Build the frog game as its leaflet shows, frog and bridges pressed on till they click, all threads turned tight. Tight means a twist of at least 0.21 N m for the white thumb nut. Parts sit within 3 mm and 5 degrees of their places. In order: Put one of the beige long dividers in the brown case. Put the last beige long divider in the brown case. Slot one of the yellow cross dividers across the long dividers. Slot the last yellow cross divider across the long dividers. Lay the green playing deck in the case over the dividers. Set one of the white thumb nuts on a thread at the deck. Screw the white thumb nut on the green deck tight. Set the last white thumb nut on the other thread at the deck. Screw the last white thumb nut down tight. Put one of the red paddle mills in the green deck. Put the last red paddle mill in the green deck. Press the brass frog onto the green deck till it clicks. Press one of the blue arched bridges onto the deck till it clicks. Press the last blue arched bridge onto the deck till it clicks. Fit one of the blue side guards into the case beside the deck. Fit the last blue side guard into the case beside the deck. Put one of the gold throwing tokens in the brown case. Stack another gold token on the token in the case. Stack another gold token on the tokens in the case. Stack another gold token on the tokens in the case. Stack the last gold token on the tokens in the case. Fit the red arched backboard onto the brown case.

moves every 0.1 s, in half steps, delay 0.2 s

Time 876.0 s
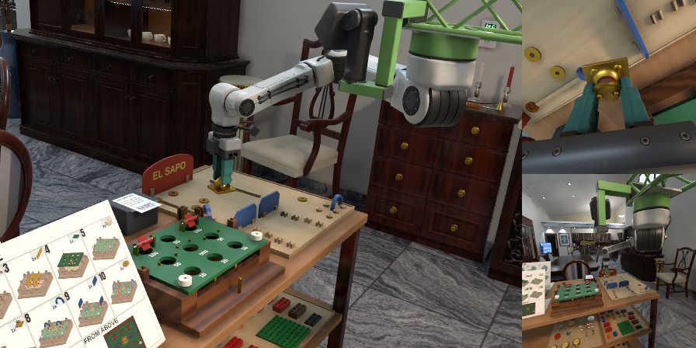C521 R481645617500600500553500415030e558562644

R487478419500538500500e459490474
R488486420500538500500e459496474
R489486418500536500500e459496472
R488488420500536500500e456494468
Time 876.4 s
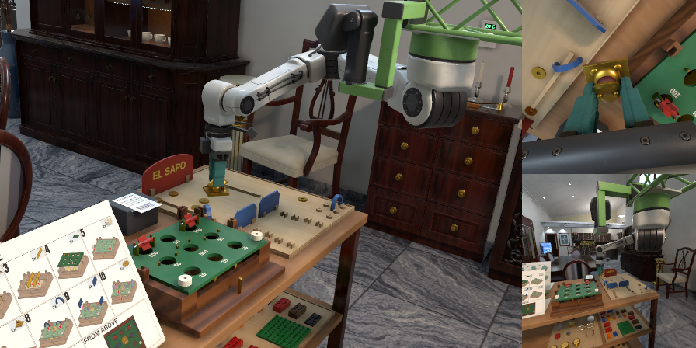C521 R478642599500600500527500404030e550560640

R489492418498538499500e455500465
R488490420499538502500e456498463
R489494418500538500500e456502461
R488496420500538500500e457504459
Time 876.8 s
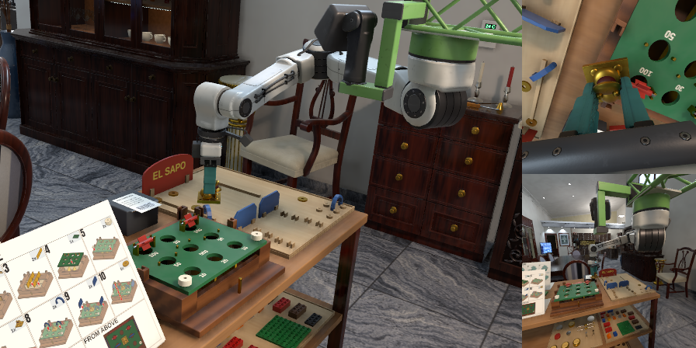C521 R475640582500600500499500400030e540560632

R488500420500536500500e458506457
R489506418500536500500e456508452
R489512418500538500500e457516450
R491526423500536500500e460522449
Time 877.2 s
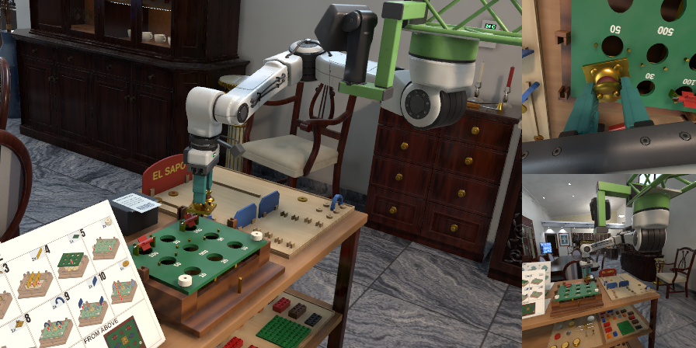C521 R472640564500600500471500404030e530561623

R489534434499530502500e465524452
R494540455499520502500e477528468
R499536478500510500500e491528483
R500520493500504500500e492516493
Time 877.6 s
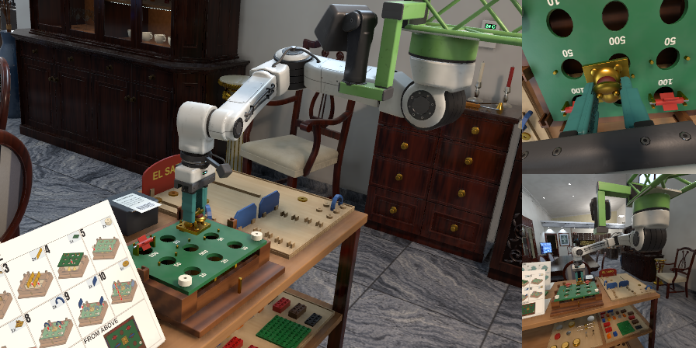C521 R470647549500600500449500414030e522567613

Re497502501
hold
hold
R500498500
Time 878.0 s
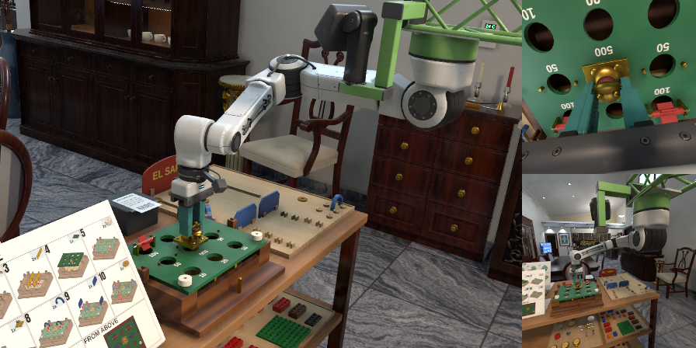C521 R470651547500600500446500416030e521569612

hold
R500500500
R500502500
R500506500
R501506498
R501506498
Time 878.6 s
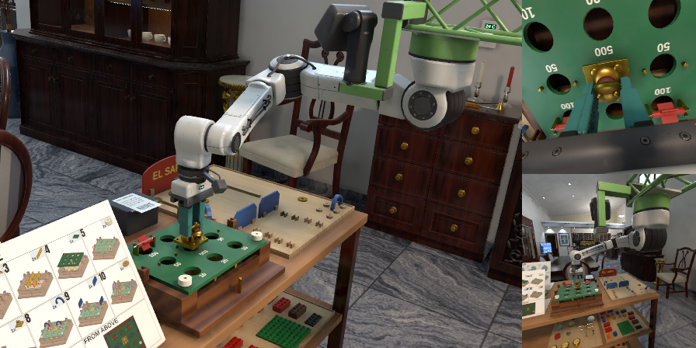C521 R470652547500600500446500416030e521570612

R500506500
R500506500
R501506498
R500506500
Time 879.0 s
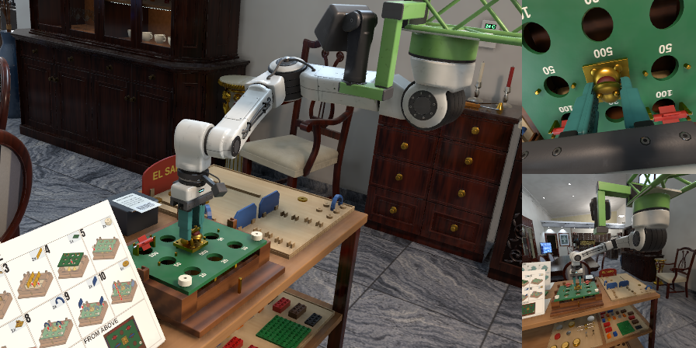C521 R469653547500600500446500416030e521571612

R500500500
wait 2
R500504500
R500510500
R500514500
R500520500
R500522500
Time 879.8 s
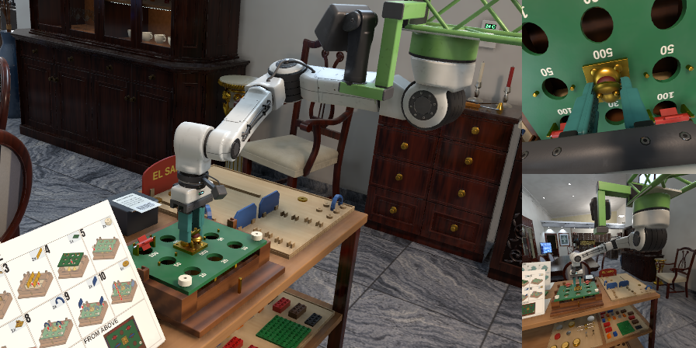C521 R469655547500600500446500416030e521572611

R500524500
hold
R500522500
R500514500
R500506500e500496500
R500500500e500496500
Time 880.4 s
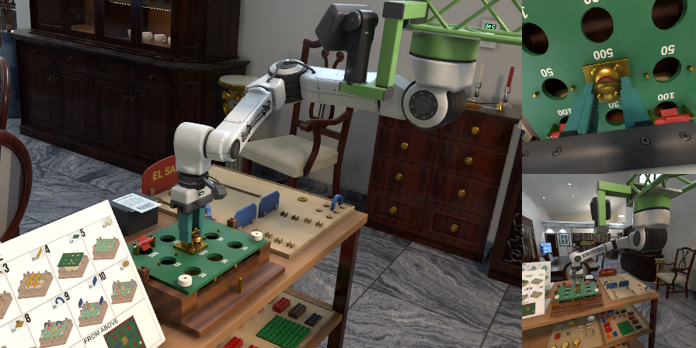C521 R470655547500600499446500416030e521572612

R500494500e500496500
Re500494500
R500492500
hold
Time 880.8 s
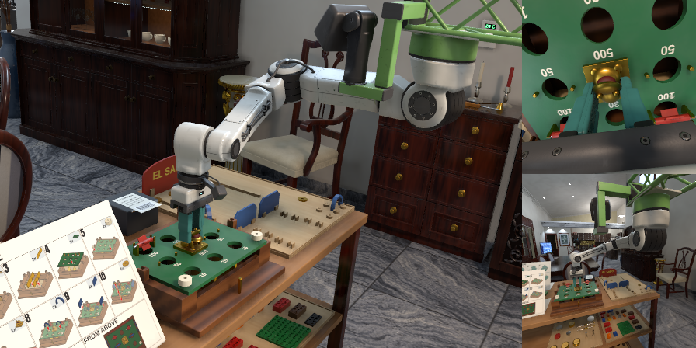C521 R470655547500600500446500416030e521572612

hold
hold
R500494500
R500498500500500500510
R500500500
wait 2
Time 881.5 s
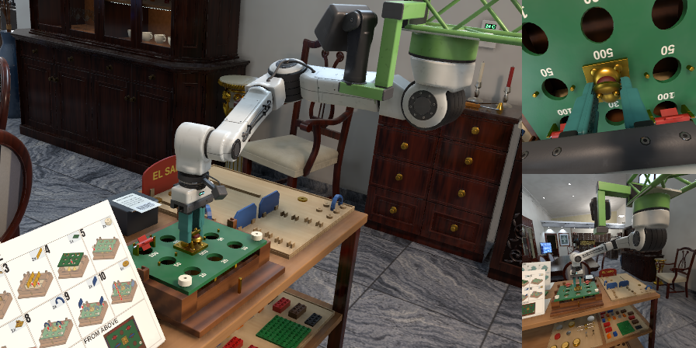C521 R470655547500600500446500416030e521572612

hold
hold
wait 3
R501472498
R502444501500500500486e501464505
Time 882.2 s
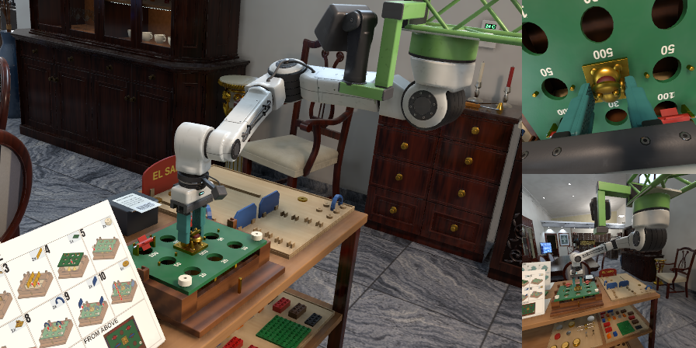C521 R470655547500600500446500416040e521572612

R509436512500496500500
R522446526500490500500
R541464549500482500500
R555482569500474500500e551476564
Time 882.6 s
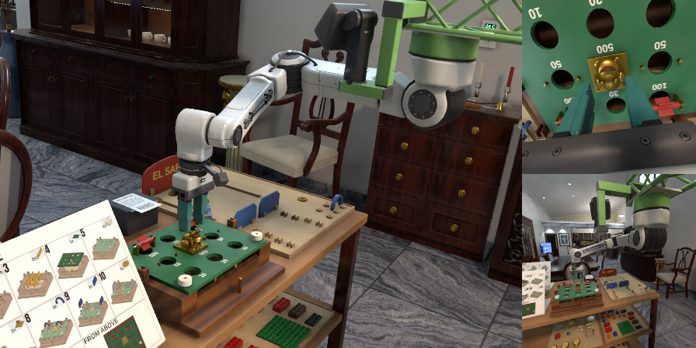C521 R471644549500600500448500414040e524564616

R565500579501470498500e561484570
R568508583501470498500e571492573
R570512584498470499500e578492570
R570514584498468499500e582492566
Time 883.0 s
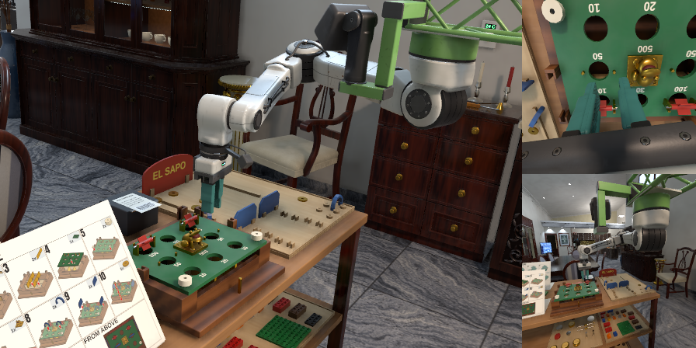C521 R484641563500600500466500406026e538561630

R568514583501468498500e582492558
R568514583501470498500e586492554
R568514583500470500500e590490547
R570516584500470500500e597490544
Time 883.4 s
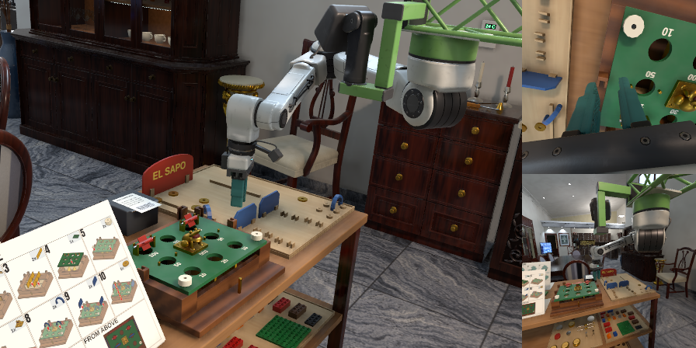C521 R499644581500600500489500401026e556559643

R568514583500468500500e598490538
R568512583500468500500e595484527
R568514583501470498500e595482523
R568514583501470498500e594482517
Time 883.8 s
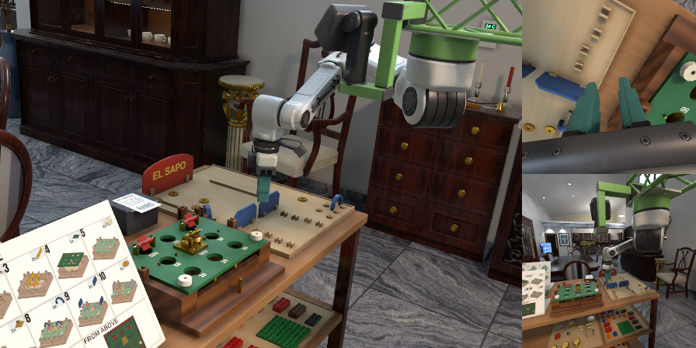C521 R514648599500600499513499401026e578556651

R568514583500468500500e595480511
R568514583500468500500e598480506
R568514583500470500500e589480498
R568512583502470501500e585478493
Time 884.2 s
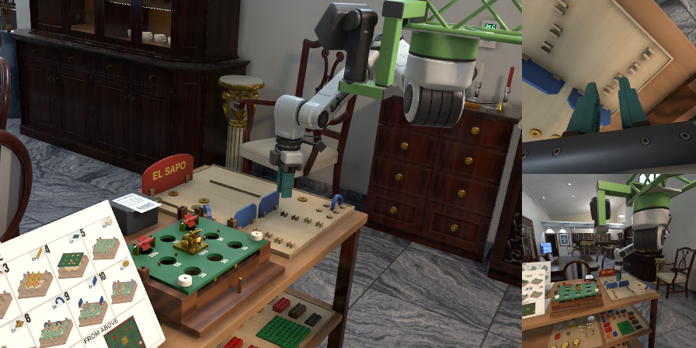C521 R529651616500600499535499406026e599552653

R570514584502468501500e582478489
R569514585500468500500e572480486
R567514584500468500500e575498486
R567512584500470500500e578512485
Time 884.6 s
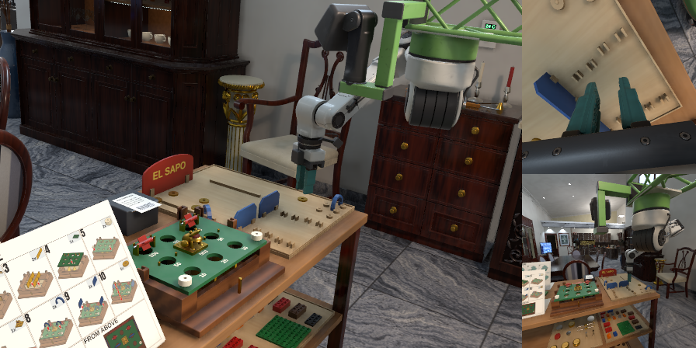C521 R545654634500600500556500417026e617548650

R569514581500470500500
R566514582502468501500
R564516578503470499500
R557518570501474498500e544522488
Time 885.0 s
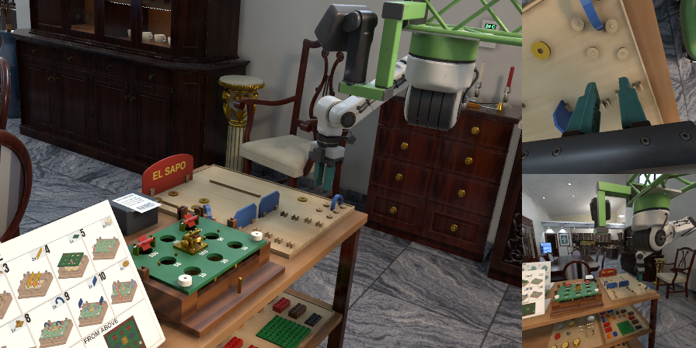C521 R560657652500600499573500432026e631549647

R541524549500480500500e539538492
R525526528500488500500
R511516513
R502506504
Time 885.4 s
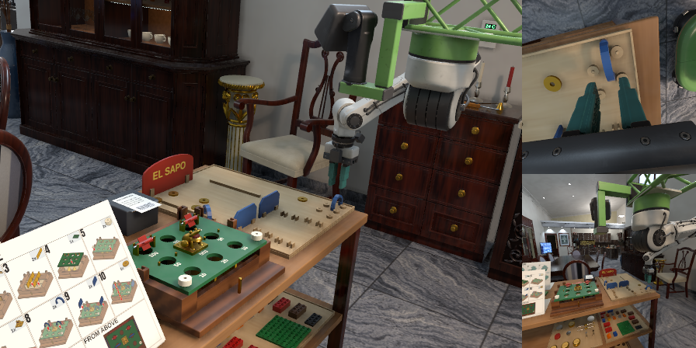C521 R571662665500600499584500446026e638554645

hold
R500500500
R500502500
R500516500
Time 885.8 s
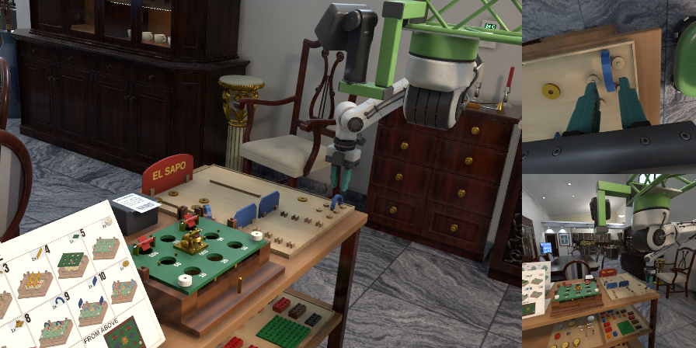C521 R571663666500600500585500447026e638554645

R499532502
R499540502
R500538500
R501530498
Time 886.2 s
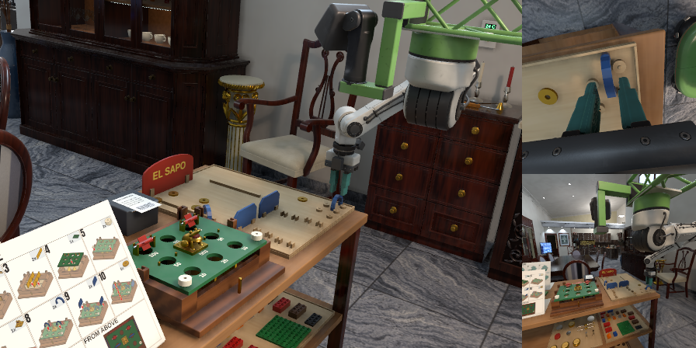C521 R571669666500600500585500447026e638559646

R500522500
R500512500
hold
hold
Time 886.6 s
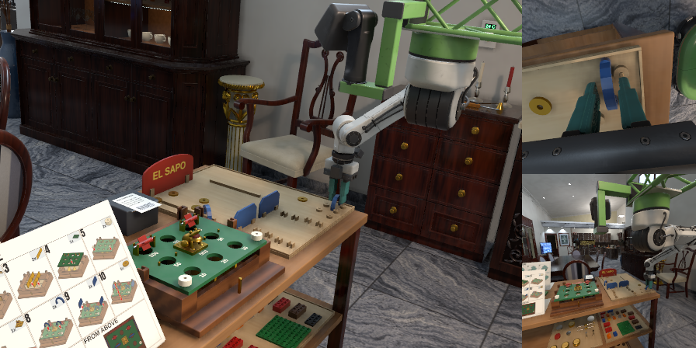C521 R571674666500600500585500447026e637564646

R500498500500502500473
hold
hold
hold
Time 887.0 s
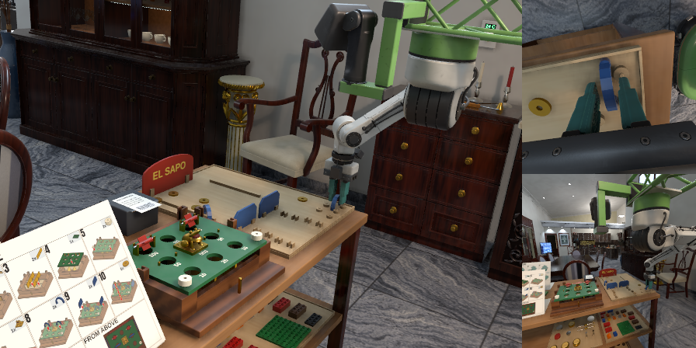C521 R571674666500600500584500446026e637564646

hold
hold
hold
hold
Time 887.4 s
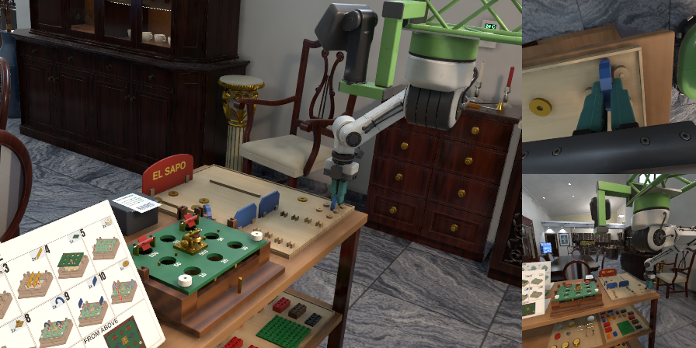C521 R571674666500600500584500446011e637564646

R500472500
R500442500e506448494
R500418500e506430490
R497410494e506424485
R483418477
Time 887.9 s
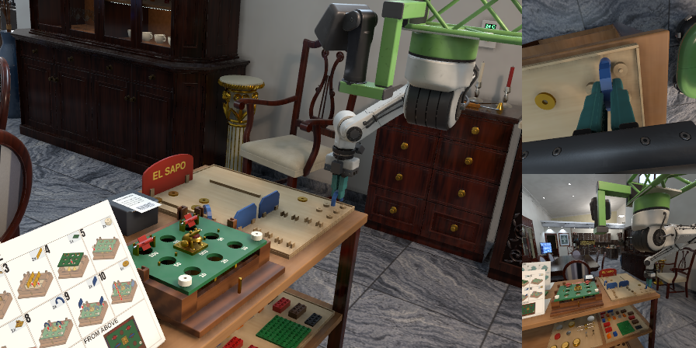C521 R571666666500600500584500446011e638555645

R467436458
R449460436
R439474421
R433482416e451496518
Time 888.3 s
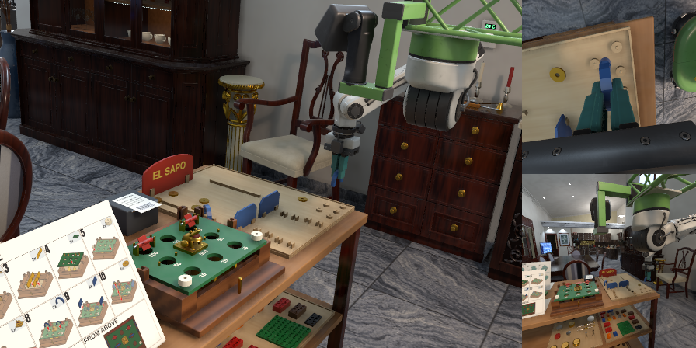C521 R566650660500600500584500446011e636545644

R433484416e441496519
R431484415e433500519
R434484414e432504518
R434486414e424506516
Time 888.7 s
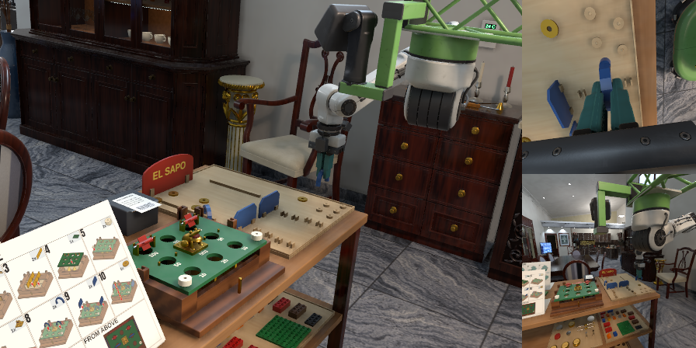C521 R551646642500600500584500446011e623544648

R433484416e414508513
R431484415e409508510
R434484414e405508505
R434486414e400506498
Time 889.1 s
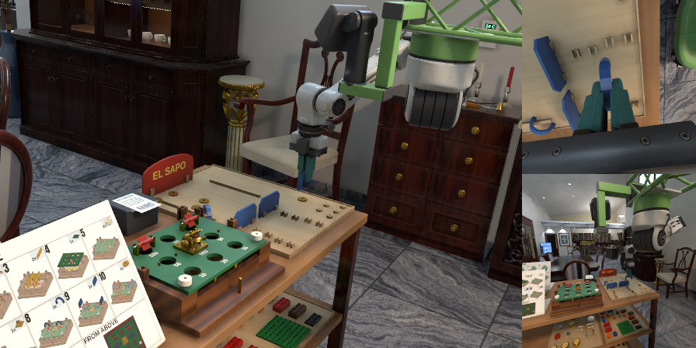C521 R536643624500600500584500446011e605545651

R433484416
R433484416
R433484416
R431484415e396506473
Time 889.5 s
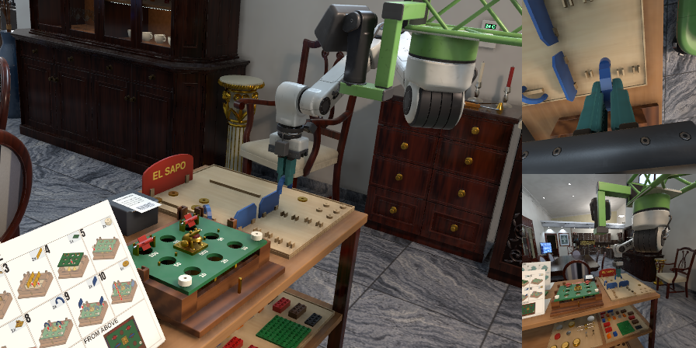C521 R521640605500600500584500446011e583547651

R434484414e396502464
R434484414e400500457
R433484416e404502450
R433484416e409504445
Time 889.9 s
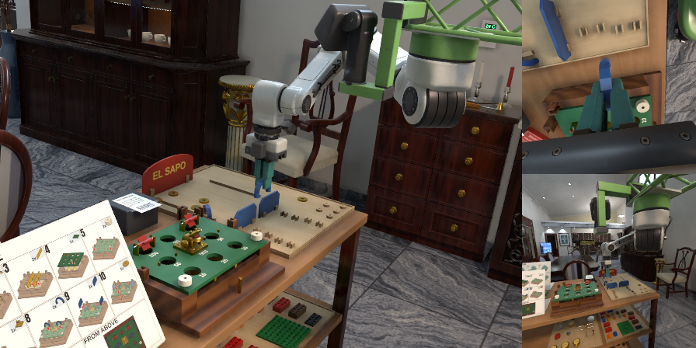C521 R506637587500600500584500446011e560548643

R433484416e412504440
R433484416e419502437
R434484414499498502500e421506429
R434488414e428508429
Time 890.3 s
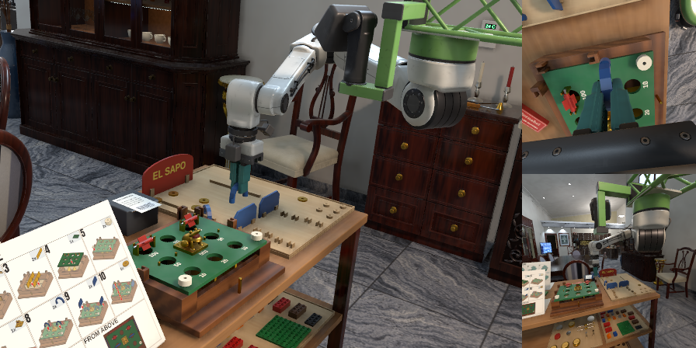C521 R491633569501600500584499446011e541548631

R433492416
R431500415
R434510414e437522413
R437526418e442530412
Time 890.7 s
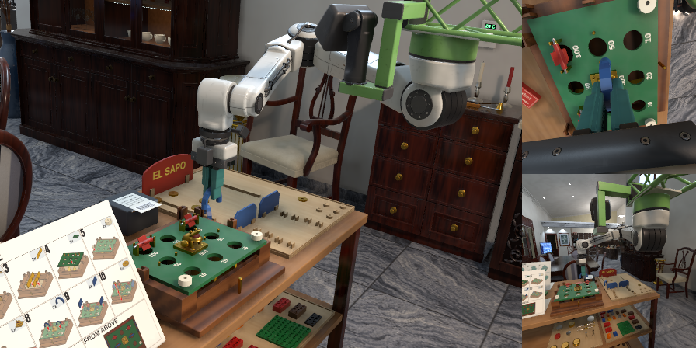C521 R476631551500600500585499447011e525552615

R441542427e451538417
R454560444
R468570459
R482566478
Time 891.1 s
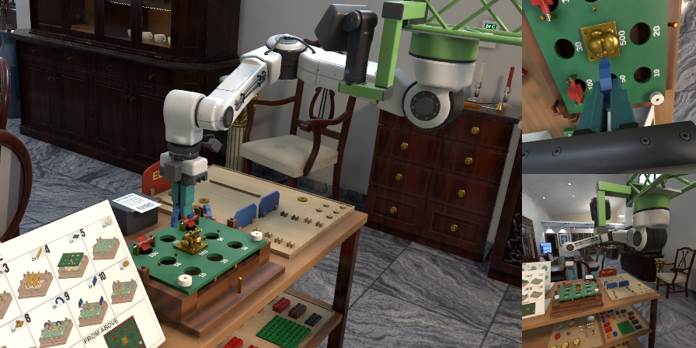C521 R462638534501600500585499447011e514560598

R492550493
R499528502
hold
hold
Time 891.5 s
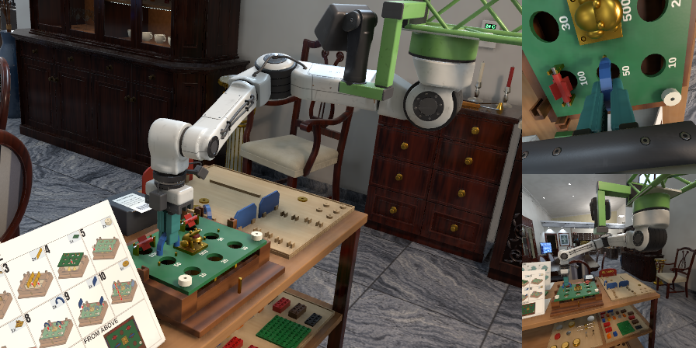C521 R459651530500600500585500447011e512568594

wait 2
R500502500
R500508500
R500510500e497500494
R500508500
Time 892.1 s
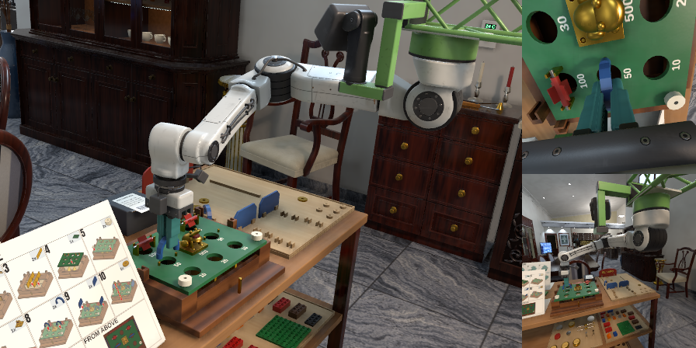C521 R459652530500600499585500447011e512568594

R500508500
R503510499
R503510499
R500508500
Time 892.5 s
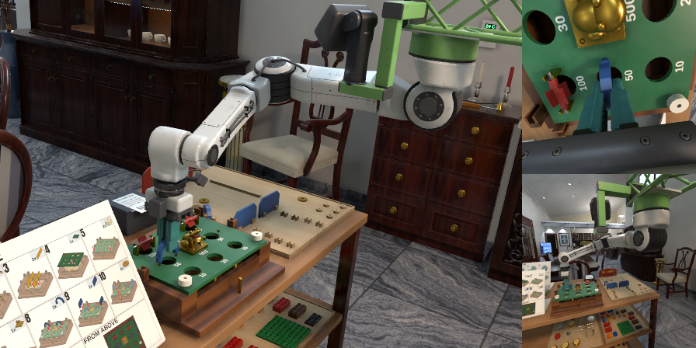C521 R459654530500600499585500447011e512569593

hold
hold
hold
R501506498
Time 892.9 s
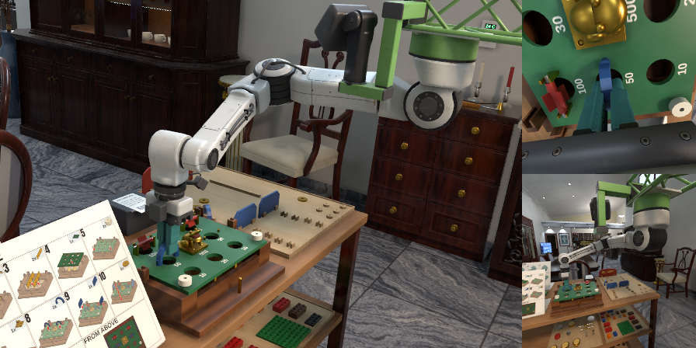C521 R459655530500600500585500447011e512569593

R501512498
R500516500
R502520501
R502524501500500500500
R500524500
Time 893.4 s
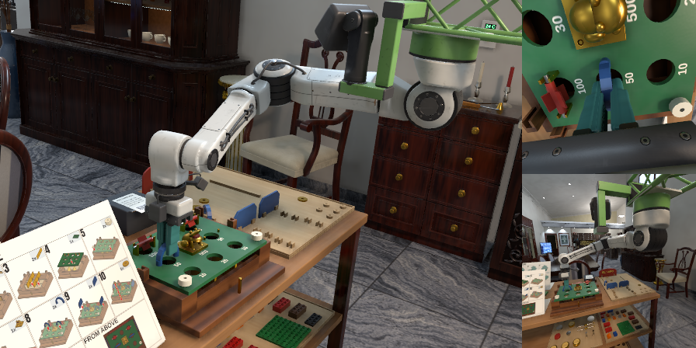C521 R459656530500600500585500447011e512570593

R500524500
hold
R500516500
R500508500
R500500500
R500496500
